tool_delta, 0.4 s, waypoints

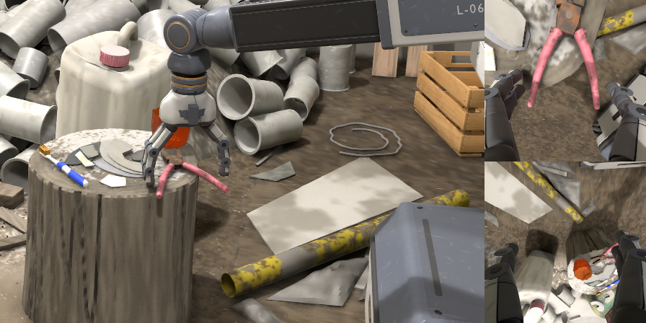R 113 357 1463, 0 100 0, -12 0 -99, 126, tips 0 -75 146, 12 74 147, -12 74 147. L -68 564 1256, 0 100 2, 96 0 29, 114, tips 0 66 145, 12 -65 147, -12 -65 147. Camera 890, 2 40 92, 100 -5 0

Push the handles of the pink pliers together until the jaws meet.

R500500500 L500500506500500500501t500500500i500499499m500499499
